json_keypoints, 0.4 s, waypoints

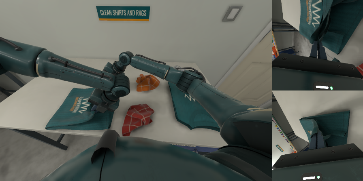R 561 57 915, 17 65 -74, -20 -71 -67, 2. L 379 109 911, 18 65 -74, -21 -71 -67, 5. Base. Head -14 46. Camera 108 -20 1277, 68 -17 -72, -25 -97 0
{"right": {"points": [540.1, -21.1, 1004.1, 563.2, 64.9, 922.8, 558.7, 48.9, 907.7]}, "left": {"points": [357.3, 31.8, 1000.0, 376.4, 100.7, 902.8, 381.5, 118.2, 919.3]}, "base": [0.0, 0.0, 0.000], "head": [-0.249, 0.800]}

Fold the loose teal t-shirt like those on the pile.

{"right": {"points": [532.7, -50.5, 958.2, 557.9, 44.1, 888.1, 554.4, 31.7, 872.9]}, "left": {"points": [349.4, 2.5, 954.3, 371.9, 84.1, 868.6, 375.5, 96.6, 883.8]}, "base": [-0.1, 0.1, 0.000]}
